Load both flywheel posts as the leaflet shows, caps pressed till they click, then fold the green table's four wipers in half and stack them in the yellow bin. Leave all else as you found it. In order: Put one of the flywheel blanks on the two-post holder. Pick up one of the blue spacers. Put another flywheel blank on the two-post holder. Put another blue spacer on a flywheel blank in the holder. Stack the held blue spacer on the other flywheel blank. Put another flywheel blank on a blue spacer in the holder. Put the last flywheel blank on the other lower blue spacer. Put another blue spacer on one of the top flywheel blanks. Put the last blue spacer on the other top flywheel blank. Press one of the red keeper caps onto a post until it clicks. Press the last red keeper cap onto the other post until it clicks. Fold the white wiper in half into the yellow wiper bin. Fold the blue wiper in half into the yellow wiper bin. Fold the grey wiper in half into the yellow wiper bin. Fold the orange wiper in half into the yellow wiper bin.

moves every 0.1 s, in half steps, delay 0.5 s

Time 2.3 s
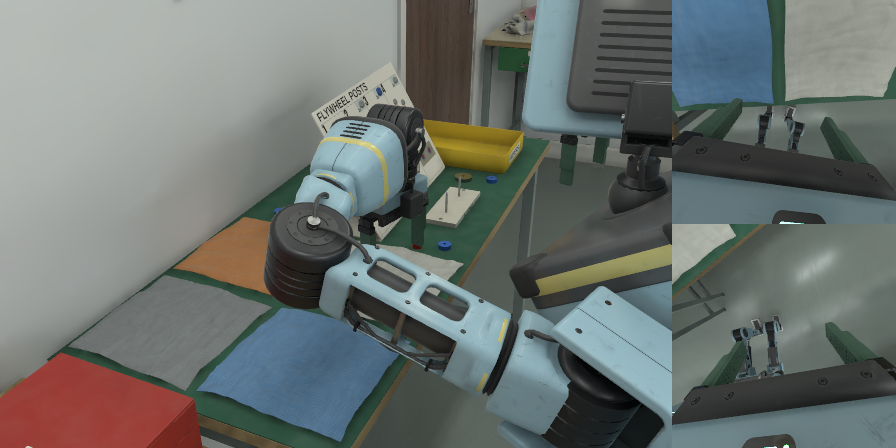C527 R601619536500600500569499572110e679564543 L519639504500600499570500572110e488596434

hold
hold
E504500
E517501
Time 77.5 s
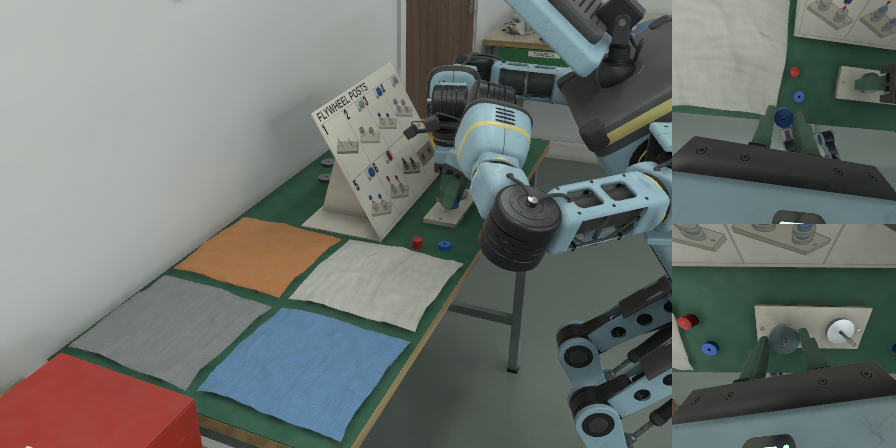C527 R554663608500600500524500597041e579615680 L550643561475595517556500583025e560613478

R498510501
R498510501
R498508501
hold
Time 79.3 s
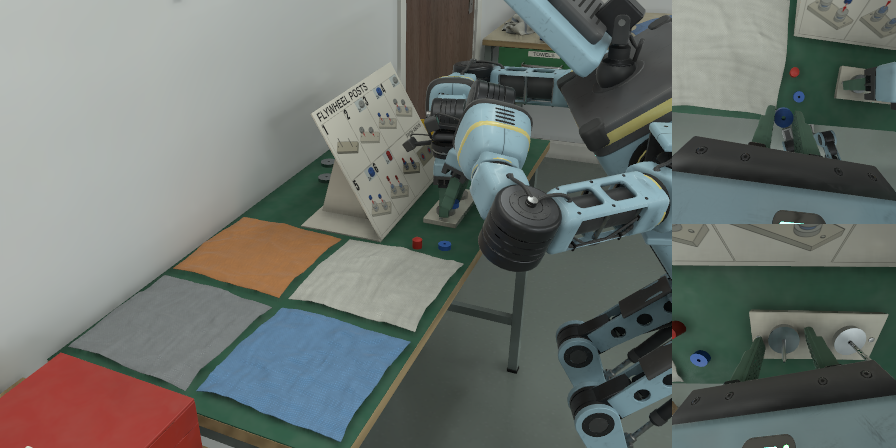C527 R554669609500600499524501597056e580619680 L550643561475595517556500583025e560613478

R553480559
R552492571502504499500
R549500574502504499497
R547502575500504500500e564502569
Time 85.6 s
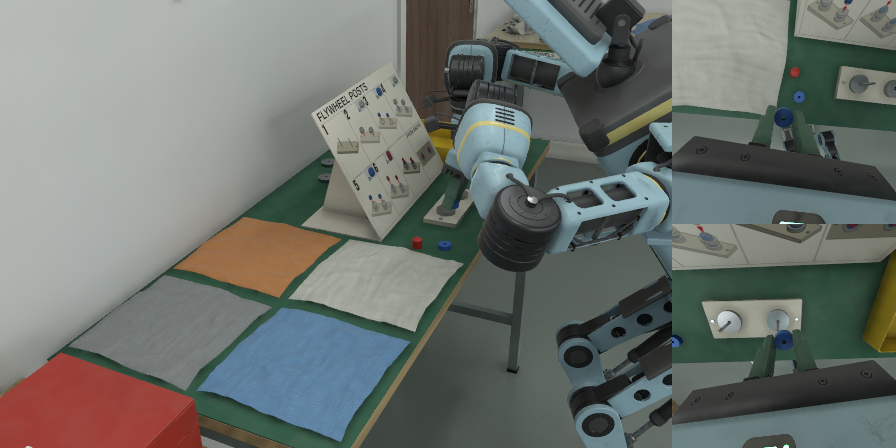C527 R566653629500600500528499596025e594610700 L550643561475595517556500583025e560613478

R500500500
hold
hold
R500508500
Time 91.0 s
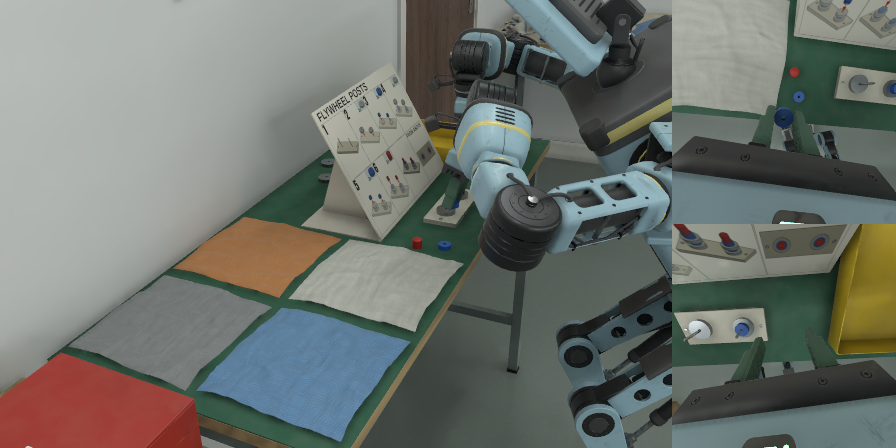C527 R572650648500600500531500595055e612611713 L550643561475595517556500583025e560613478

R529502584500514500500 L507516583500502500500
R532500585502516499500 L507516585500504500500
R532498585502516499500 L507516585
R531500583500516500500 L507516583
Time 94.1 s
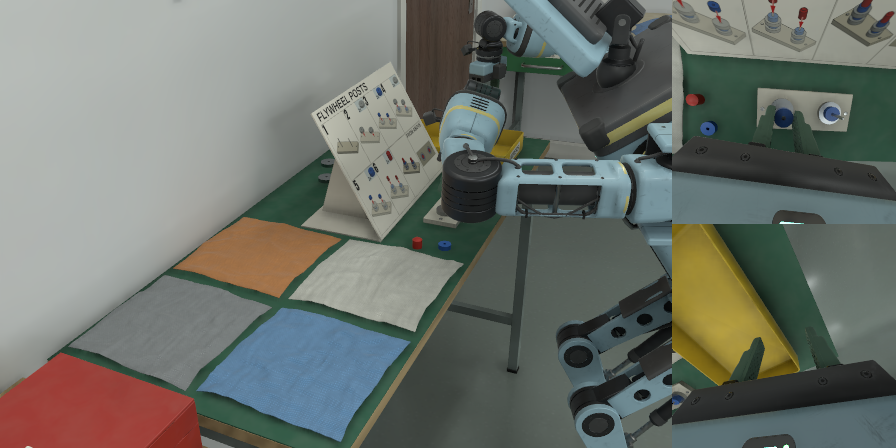C527 R598650722500600500571500571058e671615722 L555657608476595517559500581025e551617524

hold
hold
hold
L500508500
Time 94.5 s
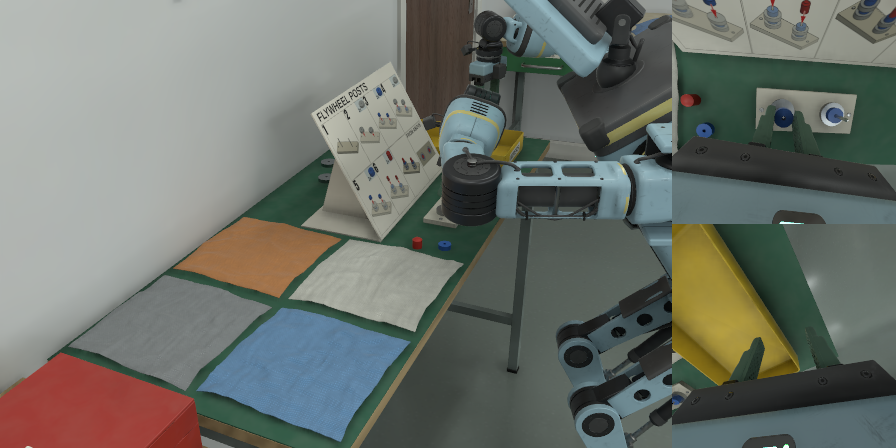C527 R598650722500600500571500571058e671615722 L555660608476595517559500581025e552618524

L500518500
L500524500
L500522500
L500518500
L500514500
L500512500
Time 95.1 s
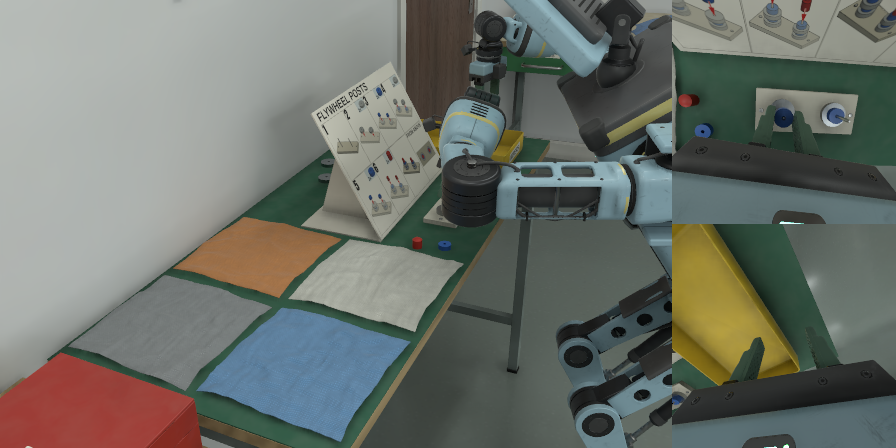C527 R599650722500600500571500571058e671615722 L555661608476595517559500581025e551619524

L500510500
hold
L500502500
hold
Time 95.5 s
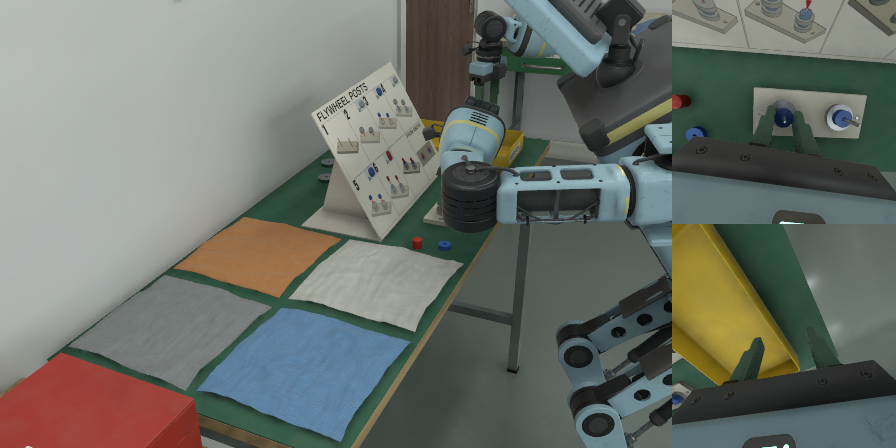C527 R598650722500600500571500571058e671615722 L555666608476595517559500581025e552622524

hold
L500500500499500498519
hold
hold
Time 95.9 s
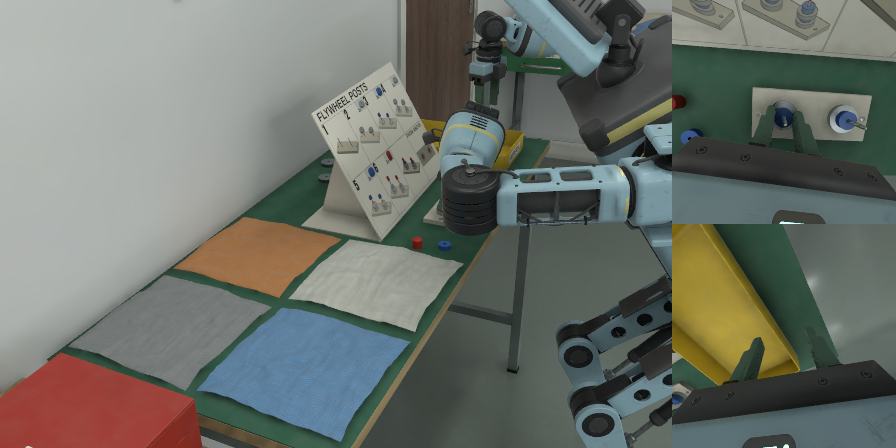C527 R598650722500600500571500571058e671615722 L555668608476595518559500581025e552623523

hold
hold
hold
L500486500
L502472499
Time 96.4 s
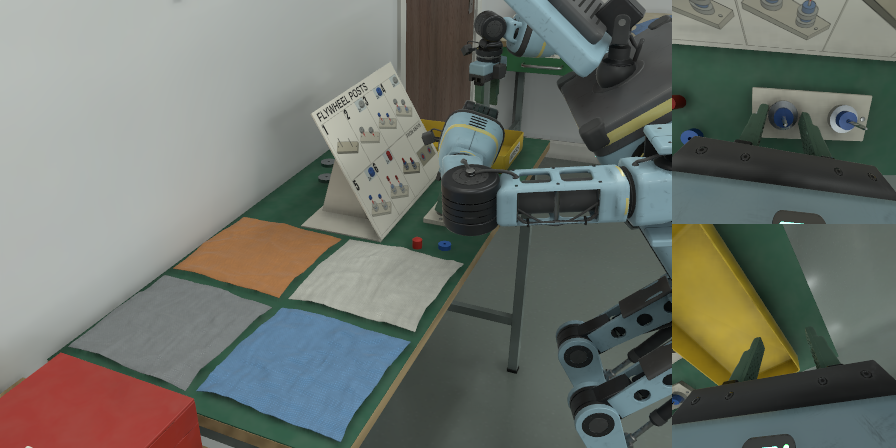C527 R598650722500600500571500571058e671615722 L555668608476596517559500581044e552623524

L504456498
L504446494
L502446481498500496500
L501452464494500492503
L497460444491498486500
L493468430489496485500
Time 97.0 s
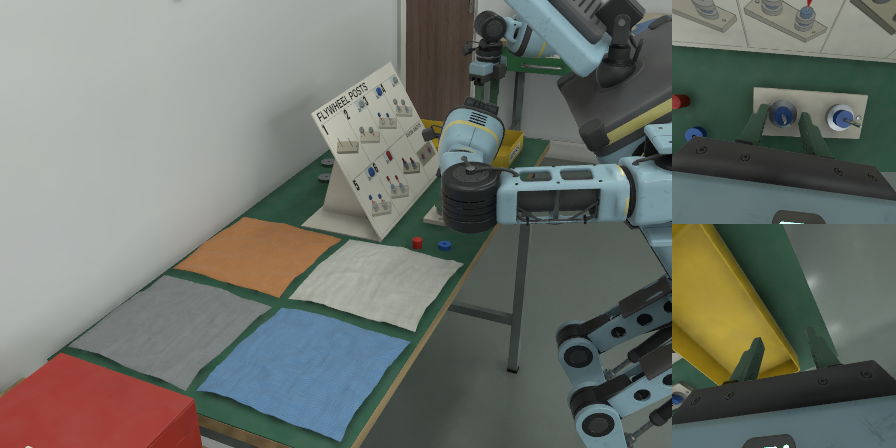C527 R598650722500600500571500571058e671615722 L555665608476596517559500581044e552621524

L492478422489496485500e502480444
L492486419491498486500e507466430
L492492419492498488500e509474427
L492492419493498490500
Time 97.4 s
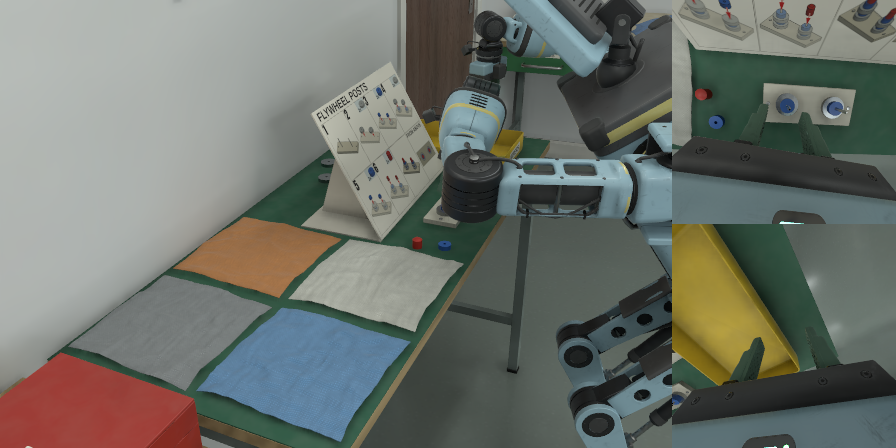C527 R598650722500600500571500571058e671615722 L556654604479597515559500581047e551615521

L490494418493498490500e514498431
L491494420493500490500e519482433
L494496436494500492500e518478449
L495496456495498494500
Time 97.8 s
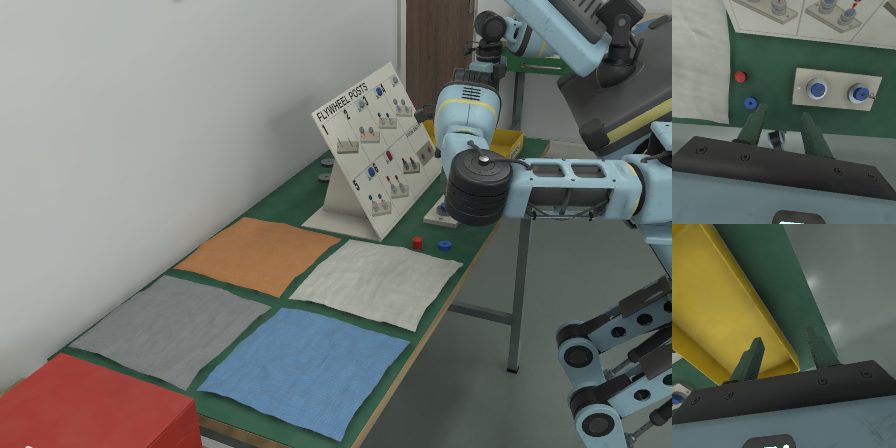C527 R598650722500600500571500571058e671615722 L554648587489599508557500582047e552610508

L496498478
L499498494
hold
hold
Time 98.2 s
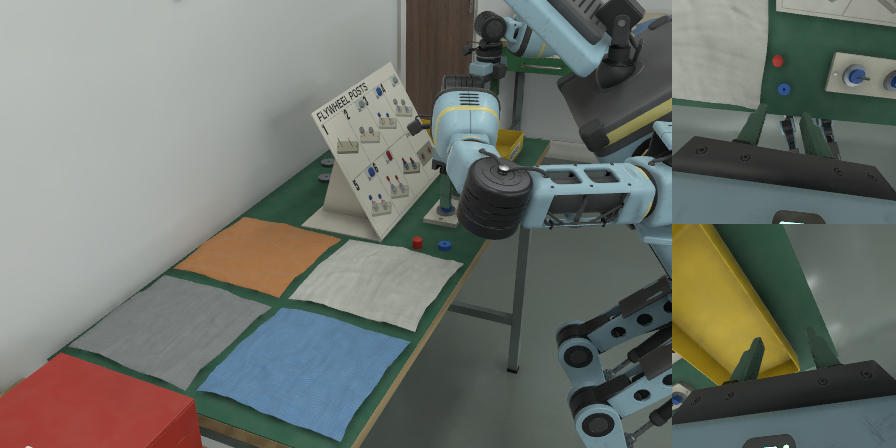C527 R598650722500600500571500571058e671615722 L552647569497600503556500583047e555607492

hold
B500499502
B499495506
B499490513
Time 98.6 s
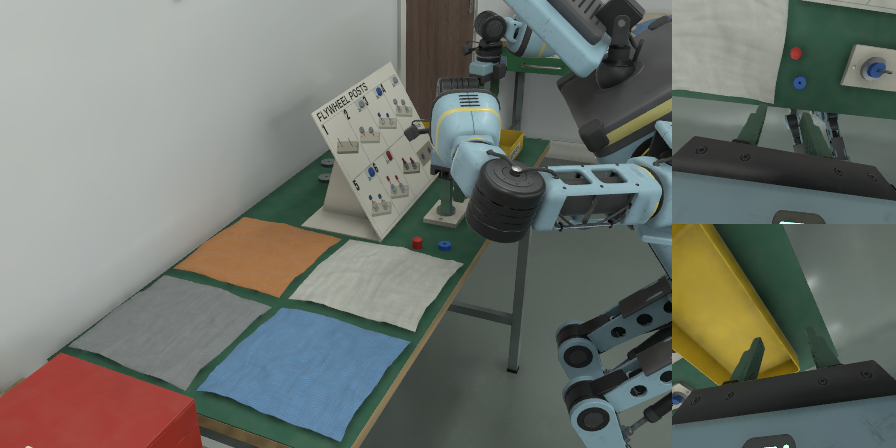C527 R598650722500600500571500571058e671616722 L551646563500600500556500583047e557606487

B498485520
B498481526
B498477532
B497473537
B497470542
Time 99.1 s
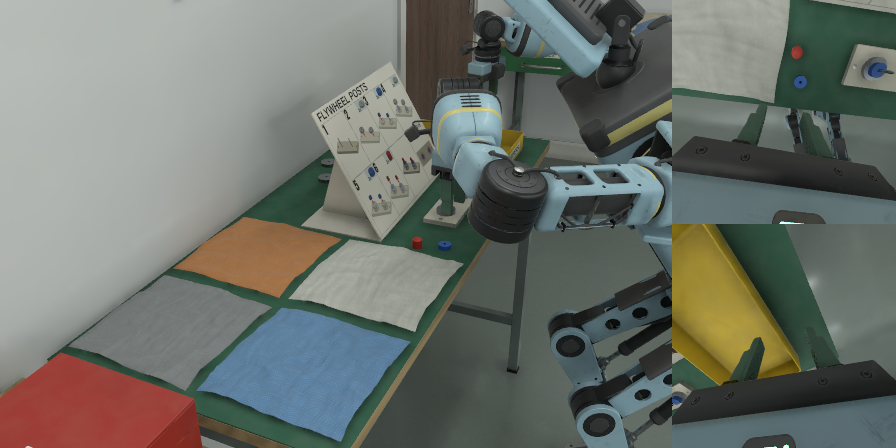C527 R597650722500600500570499572058e670616723 L552646563500600500555500584047e558606487

B497467545
B497465548
B497464549
B497464550
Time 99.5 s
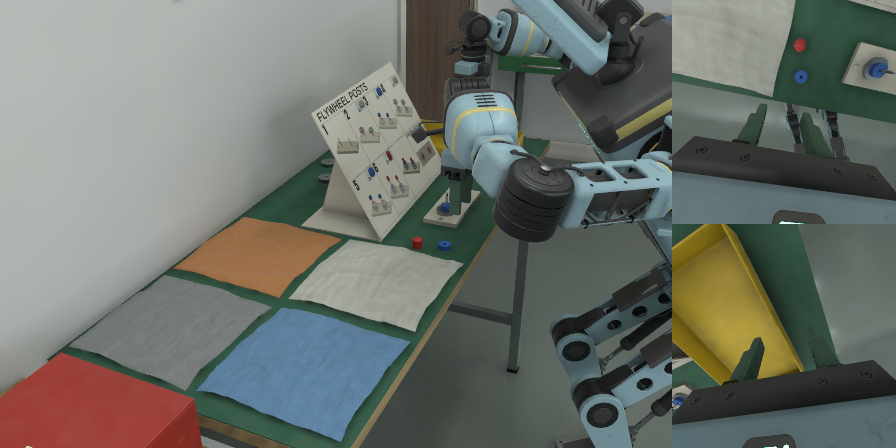C527 R587650725500600500563499578058e661616731 L556646562500600500547500588047e567606487

B497464550
B497465549
B497466546
B497468543
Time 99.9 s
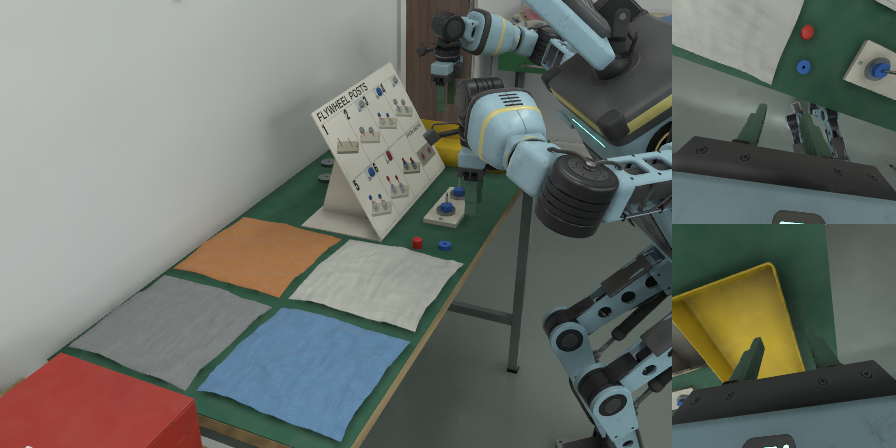C527 R572650727500600500553500585058e643615743 L561646562500600500536500593047e583606489

B497471540
B497475535
B498479529
B498483523
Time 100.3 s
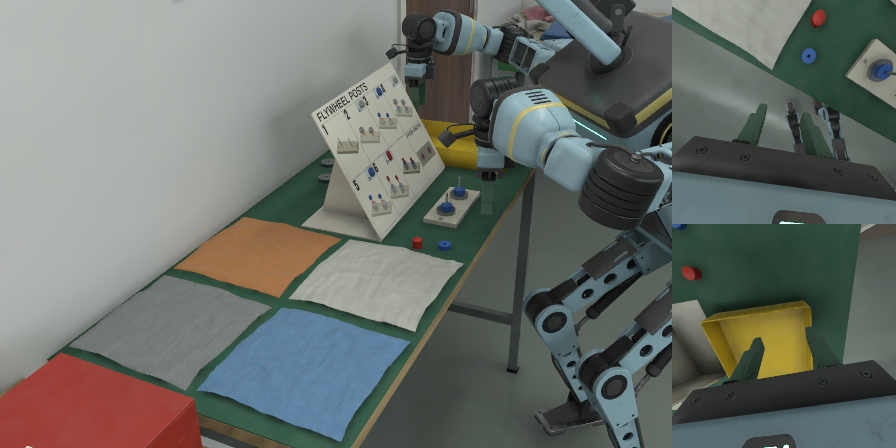C527 R550650727500600500538500593058e620615753 L568646562500600500519500598047e600606493

B499488517
B499493511
hold
hold
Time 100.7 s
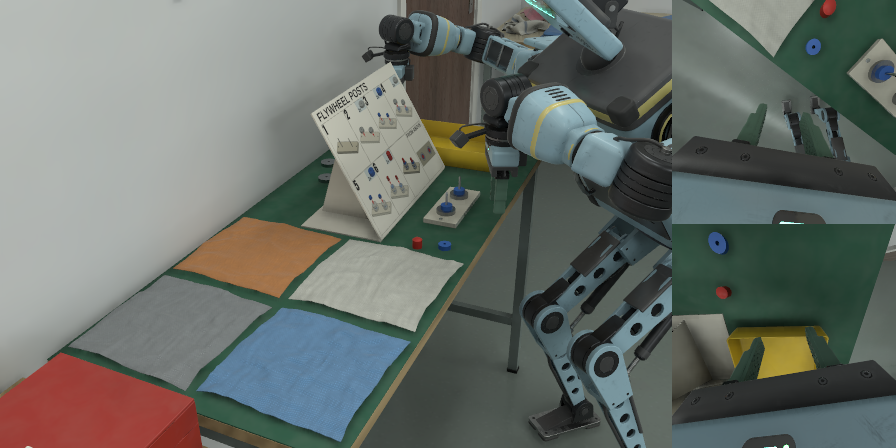C527 R536650724500600500527500596058e601615759 L573646563500600500508500600047e614606499

hold
hold
R498502500
R488508497500504500500
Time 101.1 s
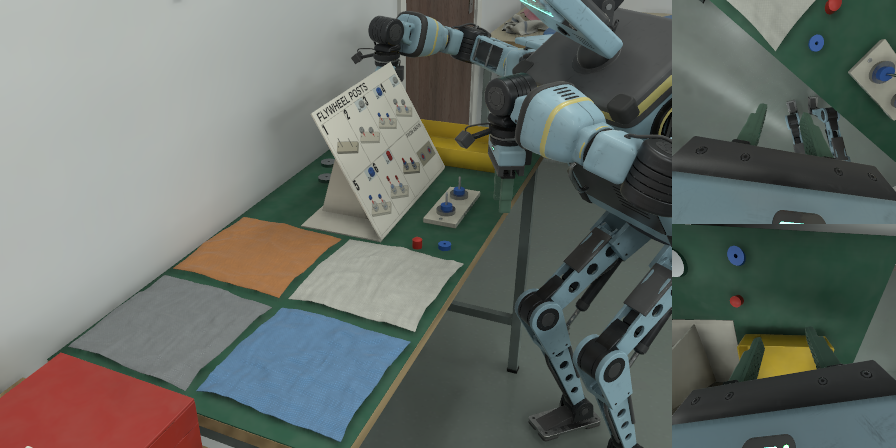C527 R531650723500600500522500598058e592615761 L575646563500600500503500600047e620606502

R476516495500508498500
R463526492498512498500
R453536489498514498500
R449538488498516498500
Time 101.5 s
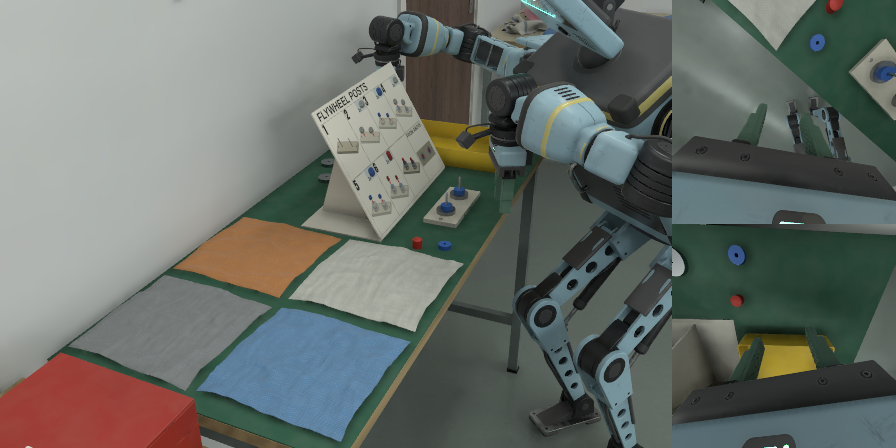C527 R531650723500600500522500597058e593616761 L575646563500600500503500600047e620606501

R447536484498516498500
R453526469500512498500
R461516453500510498500
R464510446498508500500
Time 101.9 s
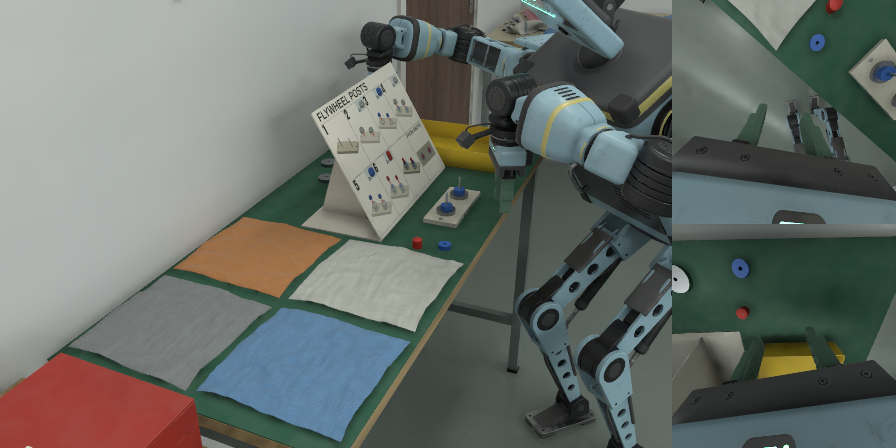C527 R524654721502600499529500596058e589615760 L575646563500600500503500600047e620606502

R466508446498508498500
R466510446500508498500
R466510446500506498500
R471506456498506500500
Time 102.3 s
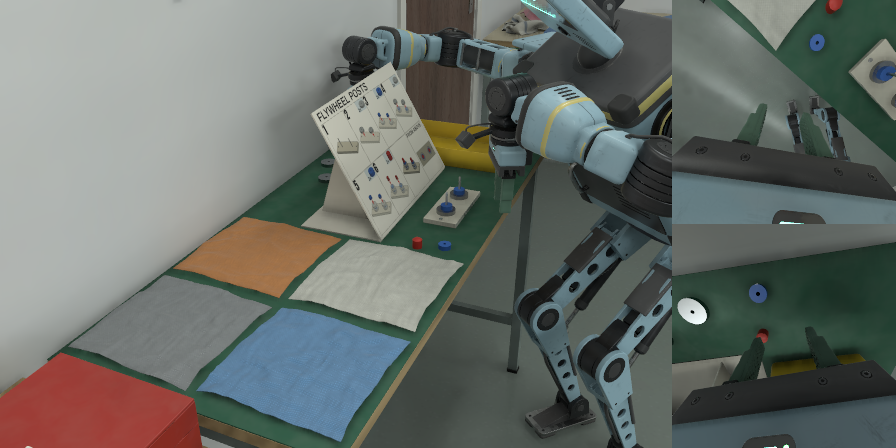C527 R514661716504600499539500592058e578616755 L575646563500600500503500600047e620606502

R479504469498504500500e474496477
R490502485
hold
hold
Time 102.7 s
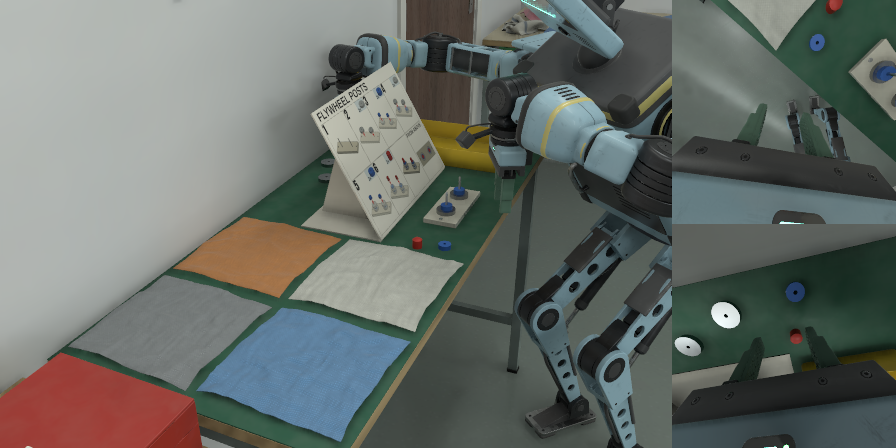C527 R507663706505600498544500590058e567617747 L575646563500600500503500600047e620606502

hold
hold
hold
Re498512498
